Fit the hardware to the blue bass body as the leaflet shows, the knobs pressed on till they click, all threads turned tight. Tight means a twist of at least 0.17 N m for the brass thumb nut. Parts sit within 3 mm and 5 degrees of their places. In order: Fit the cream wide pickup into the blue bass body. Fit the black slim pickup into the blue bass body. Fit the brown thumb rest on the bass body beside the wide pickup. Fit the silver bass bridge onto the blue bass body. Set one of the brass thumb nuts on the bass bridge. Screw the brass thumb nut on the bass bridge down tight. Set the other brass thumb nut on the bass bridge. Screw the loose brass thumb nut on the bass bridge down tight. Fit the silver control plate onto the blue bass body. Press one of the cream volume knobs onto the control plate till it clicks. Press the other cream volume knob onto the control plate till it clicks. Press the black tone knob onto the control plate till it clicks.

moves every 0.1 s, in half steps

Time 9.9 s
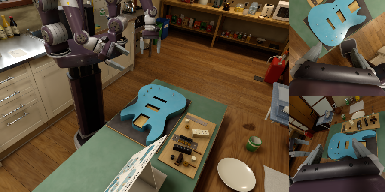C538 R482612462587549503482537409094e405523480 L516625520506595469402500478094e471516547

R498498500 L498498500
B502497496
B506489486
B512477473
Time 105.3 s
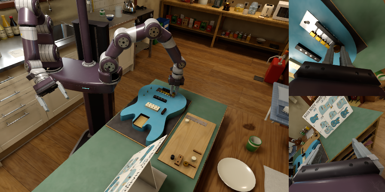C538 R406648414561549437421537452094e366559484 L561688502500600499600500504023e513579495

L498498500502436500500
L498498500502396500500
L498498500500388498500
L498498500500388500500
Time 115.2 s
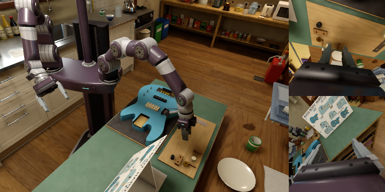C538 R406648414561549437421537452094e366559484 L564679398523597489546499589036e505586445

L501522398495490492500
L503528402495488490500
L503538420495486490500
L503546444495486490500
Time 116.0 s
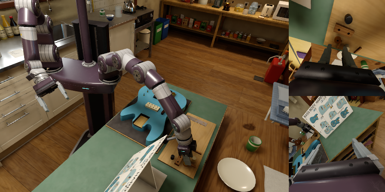C538 R406648414561549438421537452094e366559484 L565692376533594488535499594036e505606430

hold
L498498502
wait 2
L498496504
L497496506
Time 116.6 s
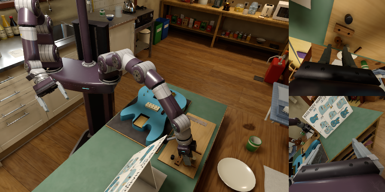C538 R406648414561549438421537452094e366559484 L565692376533594488535499594036e505606430

hold
hold
hold
L500508502
L500520502
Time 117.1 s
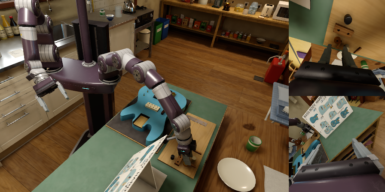C538 R406648414561549438421537452094e366559484 L565693377533594488535499594036e505607430

L500524502
L500520500
L498518502
L498514502
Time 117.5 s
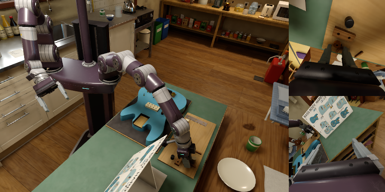C538 R406648414561549438421537452094e366559484 L565698376533594488535499594036e506611429

L498506502
hold
hold
hold
L500498502498500500481
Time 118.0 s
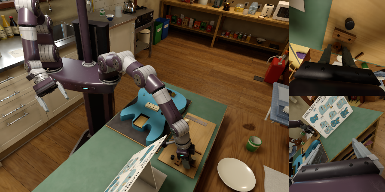C538 R406648414561549438421537452094e366559484 L565699376533594488535499594036e506611429

hold
hold
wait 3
L498474504
L498454504500498500500
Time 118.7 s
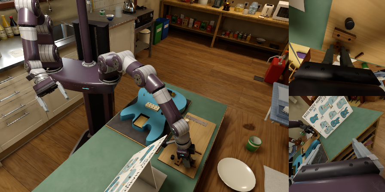C538 R406648414561549438421537452094e366559484 L565698376533594488535500594024e506610429

L498448504500496500500
L497452508500494500500
L494456528502484500500
L491456551502474500500
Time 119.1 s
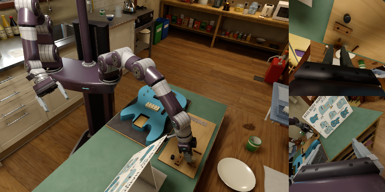C538 R406648414561549438421537452094e366559484 L564688379534594490529500596024e504602431

L487458581500470500500
L483460603500468500500
L480466613502470502500
L478474614502474502500
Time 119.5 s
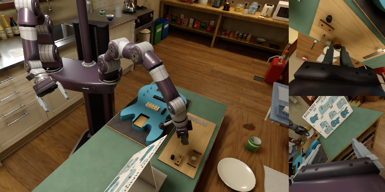C538 R406648414561549438421537452094e366559484 L561680398535593497507501600024e501587441

L480478617502476502500
L480480617502476502500
L478482616502478500500
L478484616502478500500
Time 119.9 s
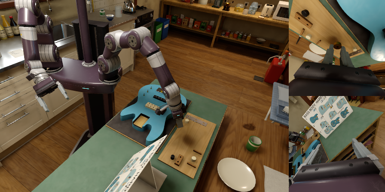C538 R406648414561549438421537452094e366559484 L558677419535594502492501600024e497576454

L478486616502478502500
L478486614502478502500
L478488614502480500500
L478490616502480500500
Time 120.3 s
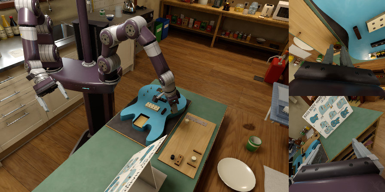C538 R406648414561549438421537452094e366559484 L553674444534594507477501597024e492569466

L478490614502478500500
L478490614502478500500
L478492614502478500500
L478494614502478502500
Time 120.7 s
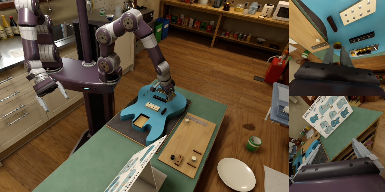C538 R406648414561549438421537452094e366559484 L548672471532594512461501592024e487564477

L478498614502478502500
L478498614502476500500
L478500614502474500500
L478504614502474500500
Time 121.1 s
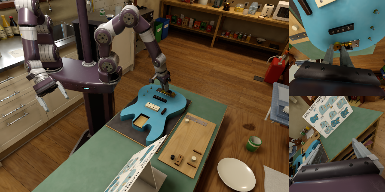C538 R406648414561549438421537452094e366559484 L544672496529594517446501584024e485563486

L478512611504470500500
L479518599504468500500
L486520571502470500500
L490522541502476500500
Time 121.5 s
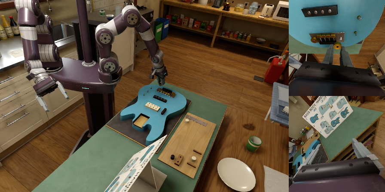C538 R406648415561549438421537452094e366559484 L540676514525594523431501572024e486566493

L494526520502486500500
L497524506502492498500
L498514500
L498502500500500500500
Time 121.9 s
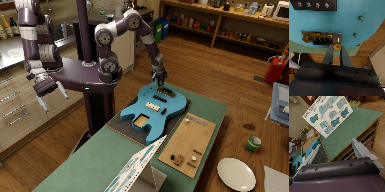C538 R406648414561549437421537452094e366559484 L539681518523594527424500565024e487570494

hold
hold
L498500500
hold
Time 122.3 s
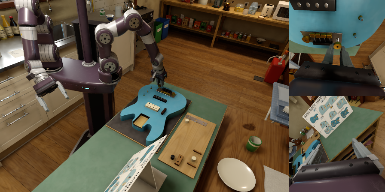C538 R406648414561549437421537452094e366559484 L539681518522594526424500565024e488570494

hold
hold
hold
hold
hold
hold
L498498498
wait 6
L500500500
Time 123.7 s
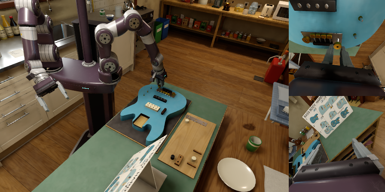C538 R406648414561549437421537452094e366559484 L539681518522594526424500565024e488570494

L500502502
L500506502500500498500
L498508500
L498508500
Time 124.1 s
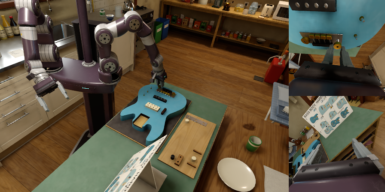C538 R406648414561549437421537452094e366559484 L539683518523594526424500565024e488571494

L498506500
L498506500
L498506500
L498506500
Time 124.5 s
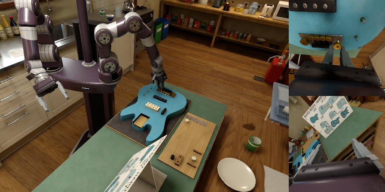C538 R406648414561549437421537452094e366559484 L539685518523594526424500565024e489573494

L498506500
L498504500
hold
L498500500
L498500500500500500504
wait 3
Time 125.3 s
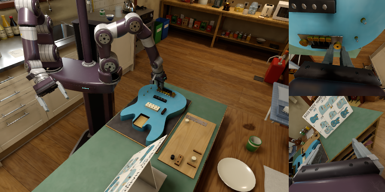C538 R406648414561549437421537452094e366559484 L539686518523594526424500565024e489574494

hold
L498500500500500500512
hold
hold
hold
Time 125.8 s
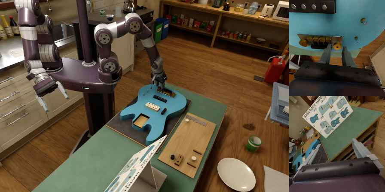C538 R406648414561549437421537452094e366559484 L539686518523594526424500565036e489574494

L498496500500498502500
L498492500498496502500
L496492498492494505500
L494494497487490511500
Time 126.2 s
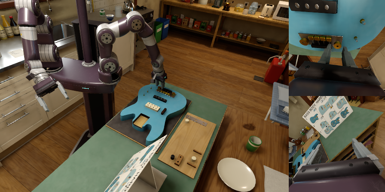C538 R406648414561549438421537452094e366559484 L539685518519595523422500562036e491572495

L494500497483486515500
L494502497478484516500
L494502495476482516500
Re500500502 L495502493479484514500e532498525
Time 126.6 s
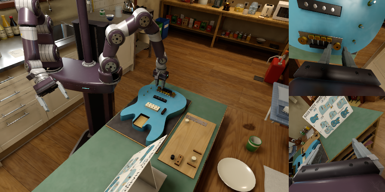C538 R406648415561549438421537452094e366559484 L538685517506599509415500552036e499569500

L495502493481488510500
L496500496487492507500
L498500498492472503500
L498498500496432502500
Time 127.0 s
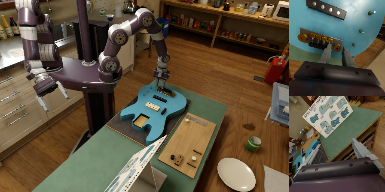C538 R406648415561549437421537452094e366560484 L538686516501600501409500542036e503569503

L496498500500404500500
L496498500502396500500
L498498500502396500500
L498498500500394500500
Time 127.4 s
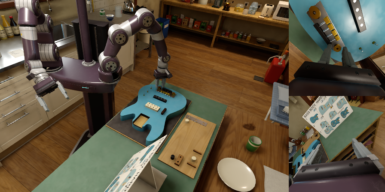C538 R406648414561549437421537452094e366560484 L538686517499600501408500460036e503570503

L498498498500394500500
L498498500502394500500
L498498500502396500500
L498498500500396498500
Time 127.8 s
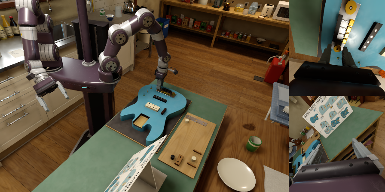C538 R406648415561549437421537452094e366560484 L538686516499600500464500407036e503570503

L498498500500418498500
L498498500500460500500
hold
hold
hold
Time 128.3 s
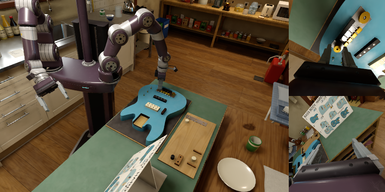C538 R406648415561549437421537452094e366560484 L538686516499600500491500400036e503570504

hold
hold
L496500498502500498495
L494504495502508498481
L496502496500546498500
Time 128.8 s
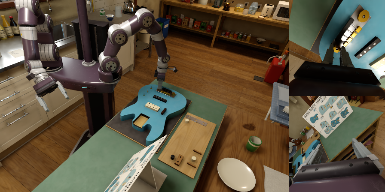C538 R406648414561549437421537452094e366560484 L538686516500600501484501401024e503570503

L496500498498588500500
L498500498498608500500
L500500498500612500500
L498500498500612498500
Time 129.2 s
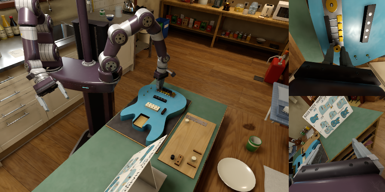C538 R406648415561549437421537452094e366560484 L537686516500600501419501442023e503570503

L498500496498612498500
L498500496498612500500
L498500496500612500500
L498500496500610500500
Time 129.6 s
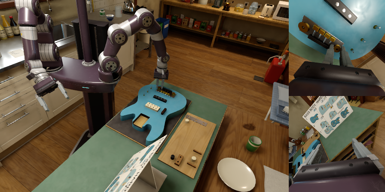C538 R406648415561549437421537452094e366560484 L538686516501600500401501511023e502570503

L498500496498610500500
L496500496498612500500
L496500496500612500500
L496500496500612500500
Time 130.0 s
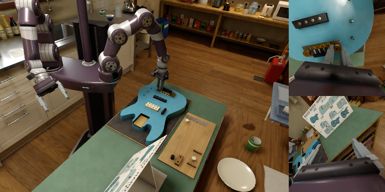C538 R406648415561549437421537452094e366560484 L538687516501600500450501587023e502570504

L496500496498612502500
L496500498498610502500
L496498498500610500500
L496498498500612500500
